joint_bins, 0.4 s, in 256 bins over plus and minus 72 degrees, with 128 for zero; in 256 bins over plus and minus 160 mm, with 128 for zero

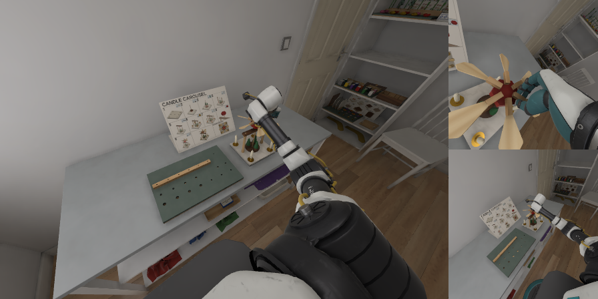R joints 23 49 90 13 -91 57, 467 -606 220, 4 -6 -100, 44 -90 7, 8, tips 15 34 124, 24 57 126, 7 57 125, -10 43 56, -22 42 51. Torso joints 361. Base. Head -36 45. Camera 71 -54 683, 56 -41 -72, -59 -81 1

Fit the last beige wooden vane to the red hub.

128 128 128 128 128 128 33 127 117 131 129 135 129 129 135 130 128 128 128 128 128 128 128 128 128 128 128 128
